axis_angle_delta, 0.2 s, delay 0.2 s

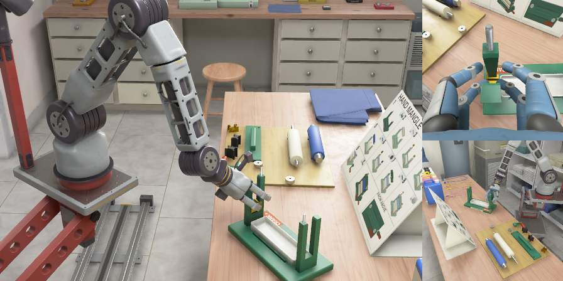R 485 -485 102, 68 -24 -69, -33 -94 0, 32, tips 19 -24 147, 18 24 147, -18 14 146, -18 -14 146. Base. Camera -551 -1165 947, 68 55 -47, 63 -78 -1

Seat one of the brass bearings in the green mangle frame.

position: 0.0 0.0 -0.9; rotation: -0.43 0.73 -0.53 0.1; gripper: 3.2; thumb: 0.0 0.1 0.0; index: 0.0 -0.1 0.0; middle: 0.0 -1.6 -0.6; ring: 0.0 1.6 -0.6
base: 0.0 0.0 0.0
